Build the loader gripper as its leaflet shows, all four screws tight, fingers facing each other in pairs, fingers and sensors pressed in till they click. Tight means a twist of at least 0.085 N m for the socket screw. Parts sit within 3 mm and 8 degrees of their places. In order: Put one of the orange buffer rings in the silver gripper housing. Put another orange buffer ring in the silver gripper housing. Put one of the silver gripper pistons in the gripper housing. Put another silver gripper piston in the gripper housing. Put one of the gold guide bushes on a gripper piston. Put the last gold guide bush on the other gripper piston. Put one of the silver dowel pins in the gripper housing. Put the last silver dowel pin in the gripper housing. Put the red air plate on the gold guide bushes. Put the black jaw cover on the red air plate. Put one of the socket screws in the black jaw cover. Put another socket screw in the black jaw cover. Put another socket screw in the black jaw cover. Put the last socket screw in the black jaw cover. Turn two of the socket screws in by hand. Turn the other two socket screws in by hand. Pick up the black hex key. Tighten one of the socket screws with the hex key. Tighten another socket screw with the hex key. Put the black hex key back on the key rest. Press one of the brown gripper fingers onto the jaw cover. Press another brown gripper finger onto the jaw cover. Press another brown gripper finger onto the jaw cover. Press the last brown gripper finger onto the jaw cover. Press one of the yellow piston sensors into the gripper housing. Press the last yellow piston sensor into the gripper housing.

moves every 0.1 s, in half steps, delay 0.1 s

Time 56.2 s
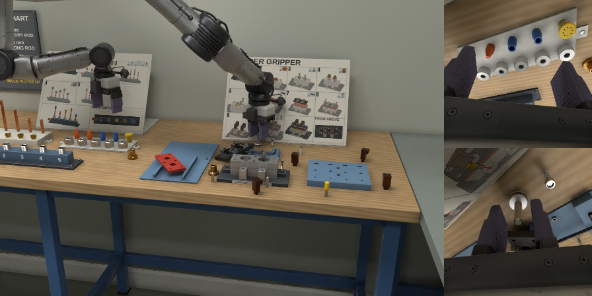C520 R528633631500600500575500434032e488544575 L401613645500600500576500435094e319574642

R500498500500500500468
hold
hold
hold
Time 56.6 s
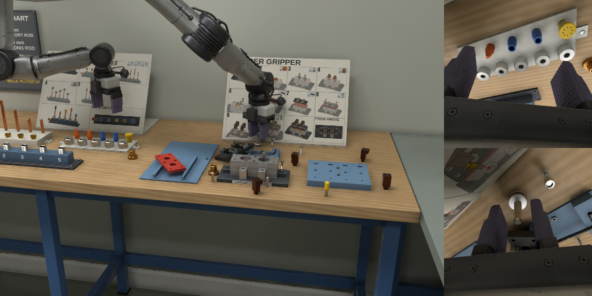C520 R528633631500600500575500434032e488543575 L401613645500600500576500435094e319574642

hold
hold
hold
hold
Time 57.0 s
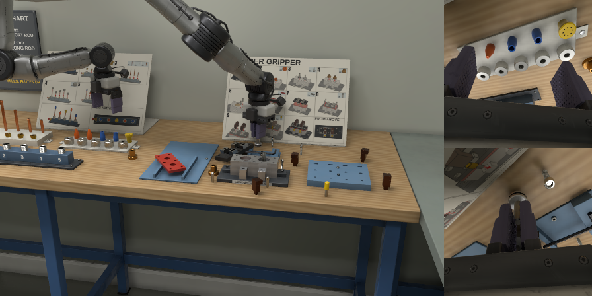C520 R528633631500600500575500434009e488543575 L401613645500600500576500435094e319574642

hold
hold
R500484500
R499468492
R494452462
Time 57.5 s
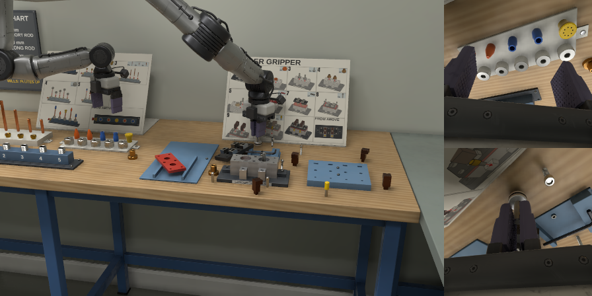C520 R528631631500600500575500434009e488543574 L401613645500600500576500435094e319574642

R486446430
R479454401e516444390
R475464386
R473470376
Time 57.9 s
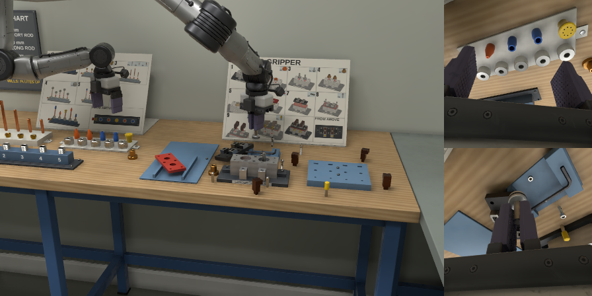C520 R525620614501600500575499434009e491534555 L401613645500600500576500435094e319574642

R472474374
R472478374
R474482378
R477492390
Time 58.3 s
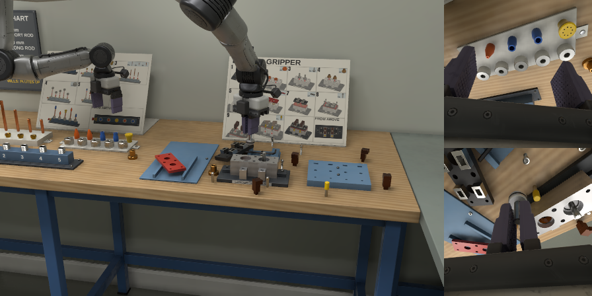C520 R519615587501600500575500434009e491518533 L401613645500600500576500435094e319574642

R481502411
R488514444
R494520475
R498516493
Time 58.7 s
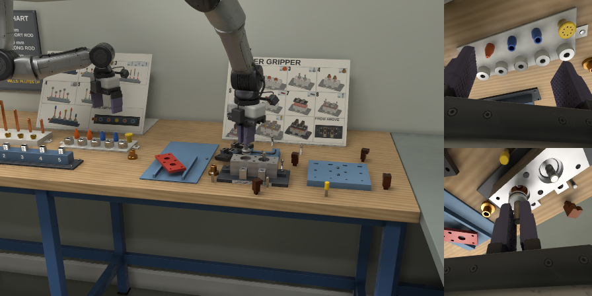C520 R515616570500600500575500434009e490507525 L401613645500600500576500435094e319574642

R500508497
hold
hold
hold
R499502502
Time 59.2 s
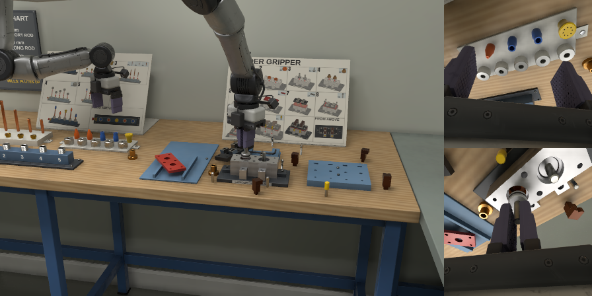C520 R515618570500600500575500434009e490508525 L401613645500600500576500435094e319574642

R500506503
R502510501
R502512501
R500512500
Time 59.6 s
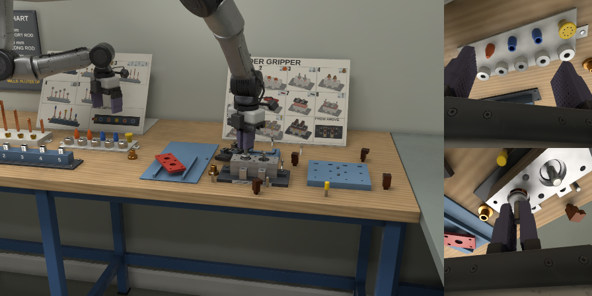C520 R515620570500600500575500434009e489510525 L401613645500600500576500435094e319574642

R500510500
R500508500
R500508500
R500508500
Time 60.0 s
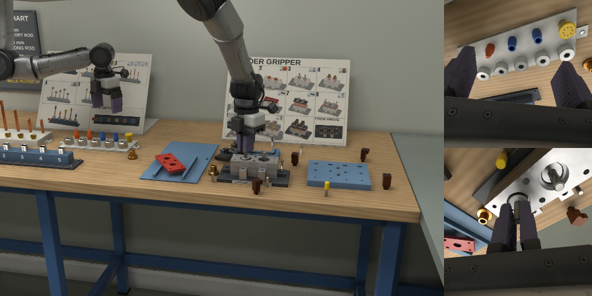C520 R515622570500600500575500434009e489512526 L401613645500600500576500435094e319574642

R500510500
R500510500
R500510500
R499510502
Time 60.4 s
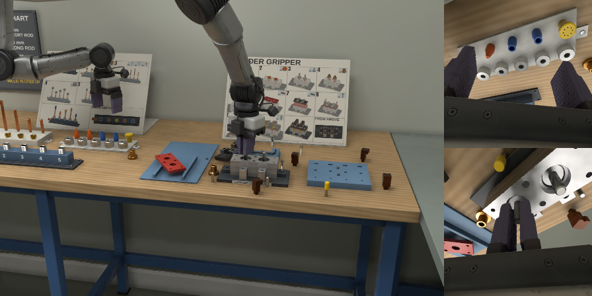C520 R515624570500600500575500434009e489514526 L401613645500600500576500435094e319574642

R499508502
hold
hold
R500502500500500500511
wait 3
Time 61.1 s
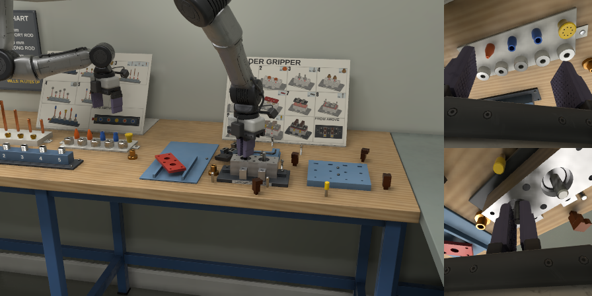C520 R515625570500600500575500434009e488515527 L401613645500600500576500435094e319574642

hold
hold
R500498500
R500484500
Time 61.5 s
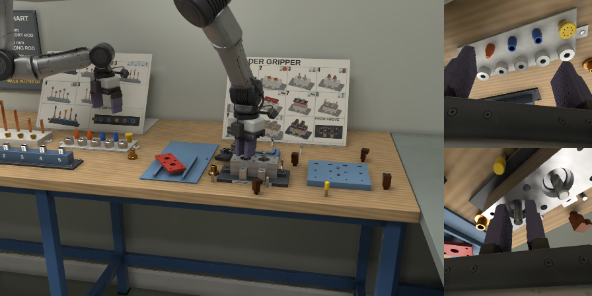C520 R515625570500600500575500434020e488515527 L401613645500600500576500435094e319574642

R497468500500500500518
R471460510
R432460525
R399474537
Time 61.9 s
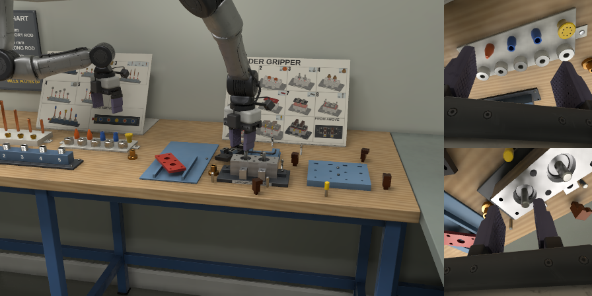C520 R510618572500600500575499434038e489510525 L401613645500600500576500435094e319574642

R382492542
R374502546
R373504548
R376504547
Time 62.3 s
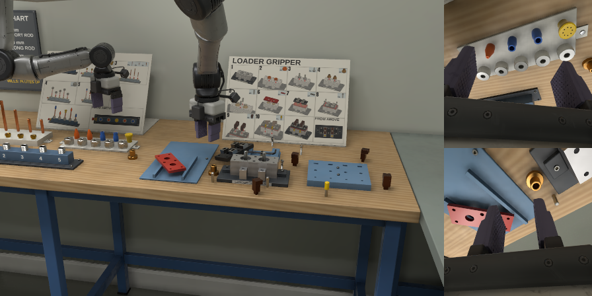C520 R484616581500600500575499434038e487511523 L401613645500600500576500435094e319574642

R376504547
R374506546e468574515
R374506546
R376506547
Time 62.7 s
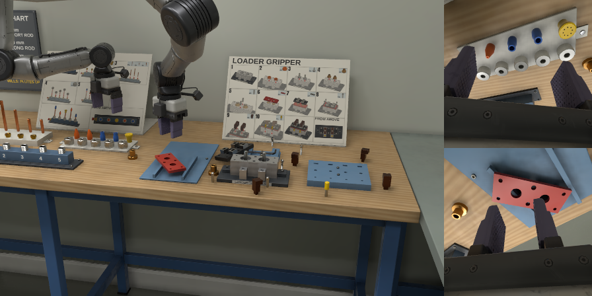C520 R457617592500600500575500434038e481526526 L401613645500600500576500435094e319574642

R376508544
R387514540
R406522535
R441530523
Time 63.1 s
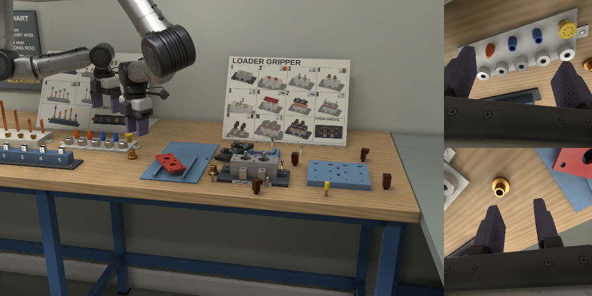C520 R431620601500600500575500434038e468545531 L401613645500600500576500435094e319574642

R471530510
R492520501
R500508500502498501500
hold
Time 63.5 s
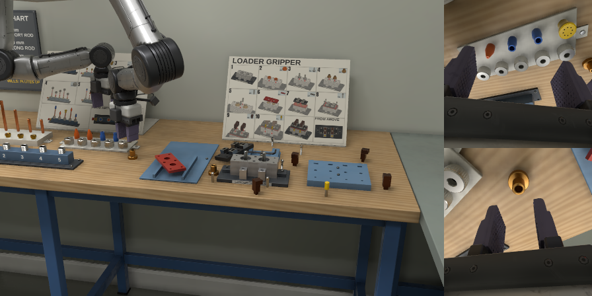C520 R425625603500600500575500434038e461553535 L401613645500600500576500435094e319574642

R500500500500500500500
hold
R500500500
R506512502
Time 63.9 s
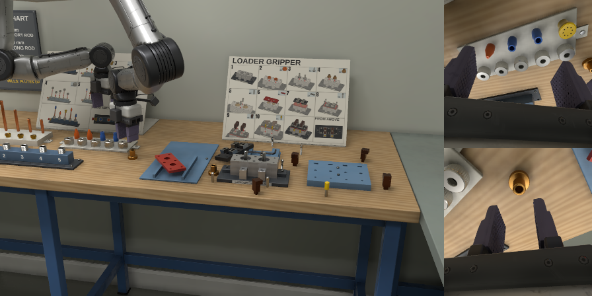C520 R425625603500600500575500434038e461552535 L401613645500600500576500435094e319574642

R512526507
R511542509
R508552506
R503544502
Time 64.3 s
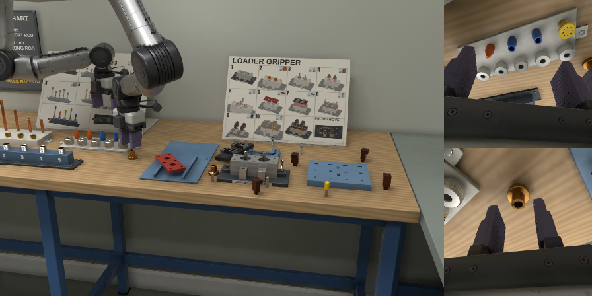C520 R427632605500600500575500434038e460554536 L401613645500600500576500435094e319574642

R500528500e499506512
R500514500
hold
hold
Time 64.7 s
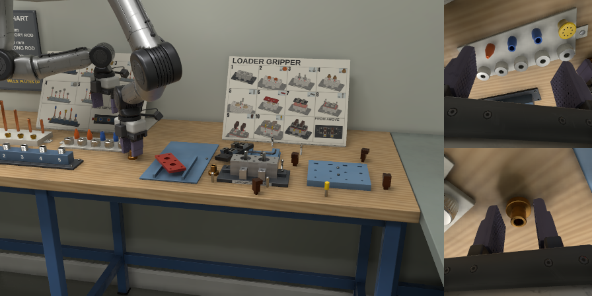C520 R427638605500600500575500434038e459556539 L401613645500600500576500435094e319574642

hold
hold
R500500500500500500462
hold
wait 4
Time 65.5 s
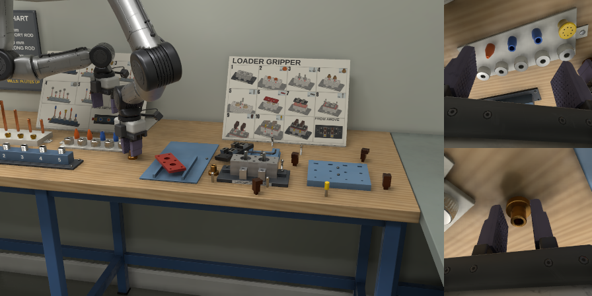C520 R427638605500600500575500434026e459556539 L401613645500600500576500435094e319574642

hold
hold
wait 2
R503484500
R511468496
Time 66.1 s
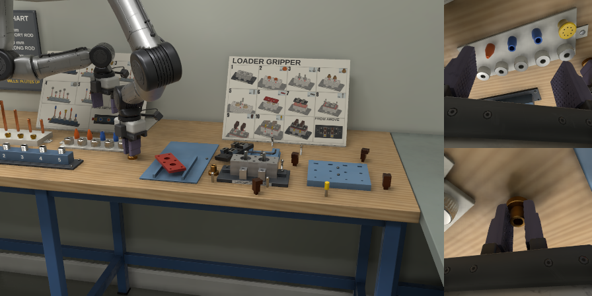C520 R427638605500600500575500434017e459556539 L401613645500600500576500435094e319574642

R541458484
R574456471
R603460464
R615468458
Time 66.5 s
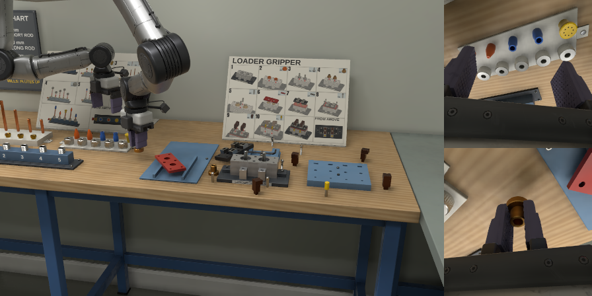C520 R436629602500600500575500434017e466548534 L400613645500600500576500435094e319574642

R619474456
R619476456
R620476457
R622476456
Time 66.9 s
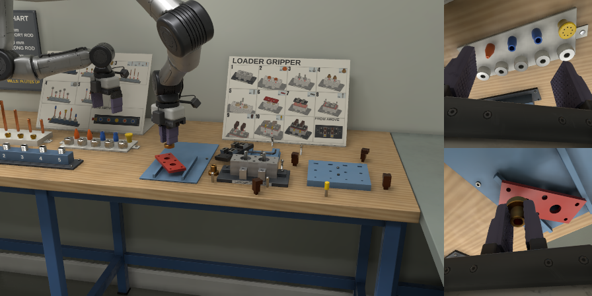C520 R462623592500600500575500434017e479530527 L401613645500600500576500435094e319574642

R620476455
R619476456
R619476456
R619476456
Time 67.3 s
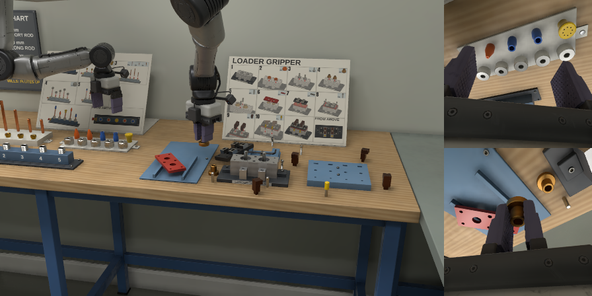C520 R488618582500600500576500434017e487514525 L401613645500600500576500435094e319574642

R620478455
R619482456
R605492461
R584502467
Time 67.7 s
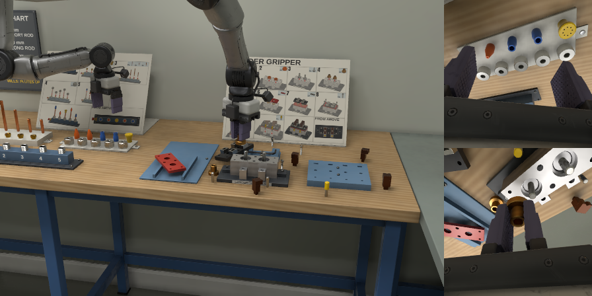C520 R515613572500600500575500434017e490505524 L401613645500600500576500435094e319574642

R550514481
R522520492
R504518498
R503508500
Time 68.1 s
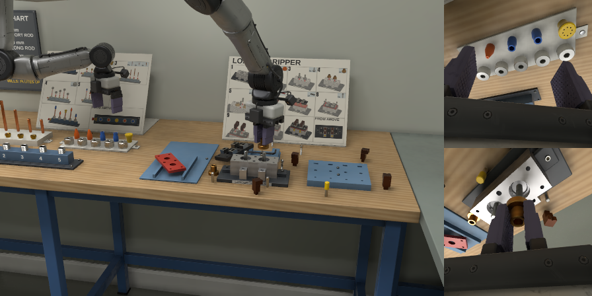C520 R527615568500600500575500434017e490509526 L401613645500600500576500435094e319574642

hold
R500500500
hold
hold
hold
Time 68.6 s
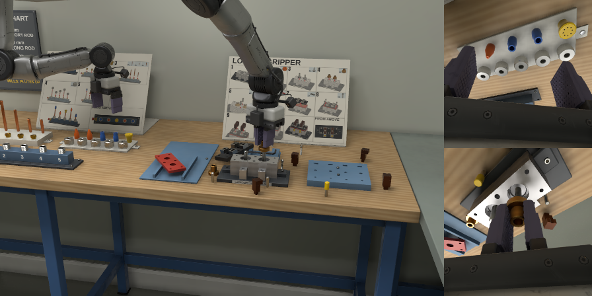C520 R528617568500600500575500434017e490510527 L401613645500600500576500435094e319574642

R500504500
R500508500
R500508500
R502508501
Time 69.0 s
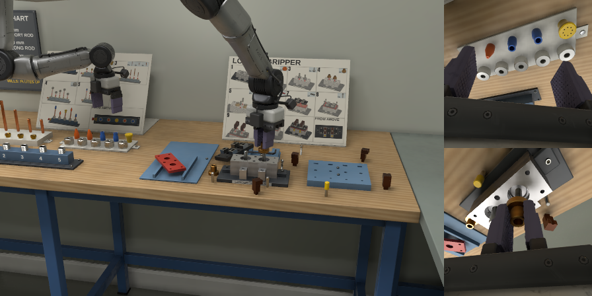C520 R528618568500600500575500434017e490511527 L401613645500600500576500435094e319574642

R502508501
R500510500
R500510500
R500510500
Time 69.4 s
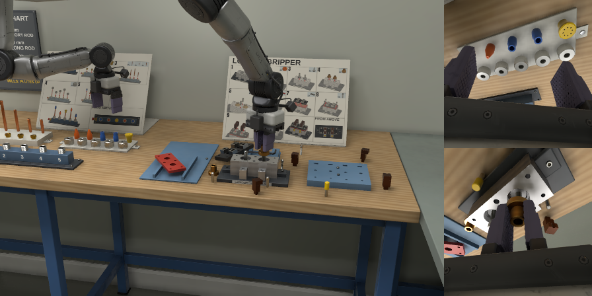C520 R528620568500600500575500434017e490513528 L401613645500600500576500435094e319574642

R500510500
R500510500
R501510498
R501512498
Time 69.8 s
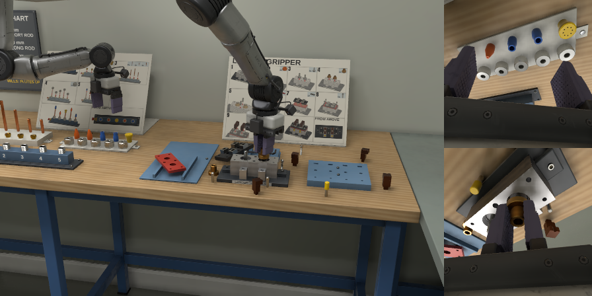C520 R528622568500600500575500434017e489515528 L401613645500600500576500435094e319574642

R500512500
R499510502
R498512499
R498516499
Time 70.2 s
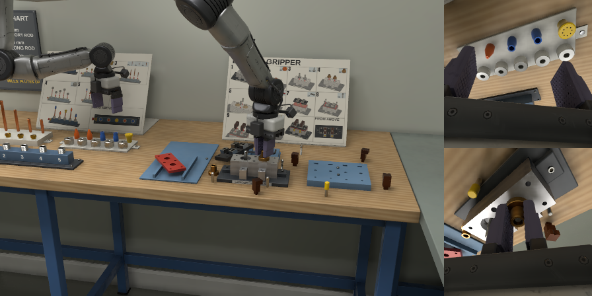C520 R528624568500600500576500434017e489517529 L401613645500600500576500435094e319574642

R498510499
hold
hold
R498502499499500502511
hold
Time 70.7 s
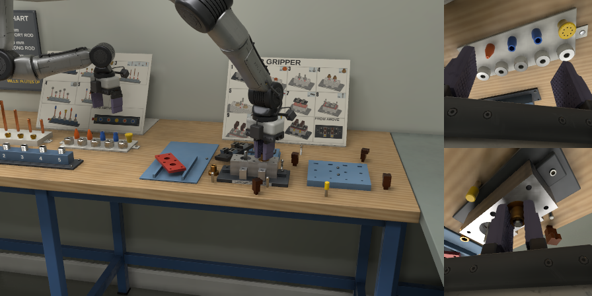C520 R528626568500600500575500434017e489519530 L401613645500600500576500435094e319574642

hold
hold
hold
hold
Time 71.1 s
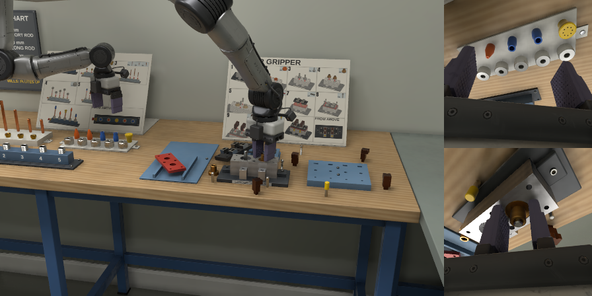C520 R528626567500600500575500434028e489519530 L401613645500600500576500435094e319574642

R502498501
R500488500
R499474502
R480460512
R458454528
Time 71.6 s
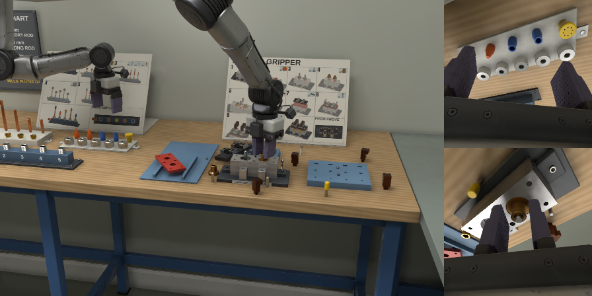C520 R527624568500600500575500434028e489516529 L401613645500600500576500435094e319574642

R430466544500500500500
R410480556
R399490563e500504503
R399494566
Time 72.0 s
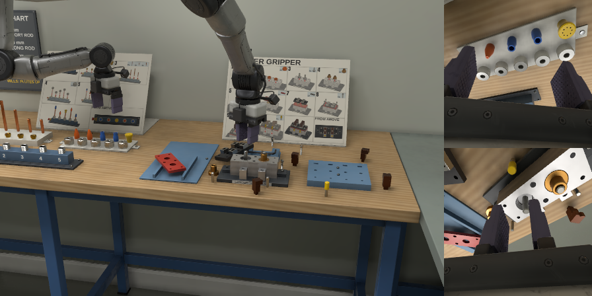C520 R513616576500600500576500434028e490510526 L401613645500600500576500435094e319574642

R399494566
R399496563
R402496563
R403496561
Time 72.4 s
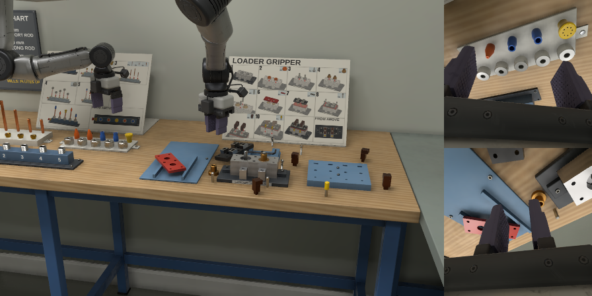C520 R491614591500600500575500434028e489516528 L401613645500600500576500435094e319574642

R417496554
R430496544
R451498533
R468500521
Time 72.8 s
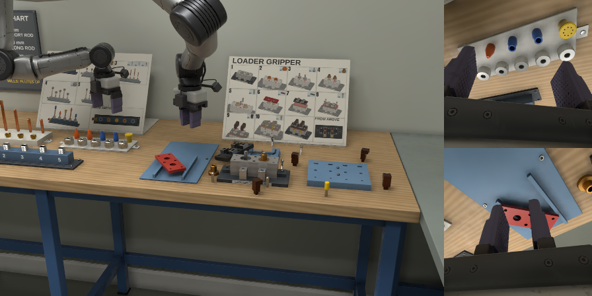C520 R473613603500600500575500434028e485528532 L401613645500600500576500435094e319574642

R485500509
hold
hold
B501500498
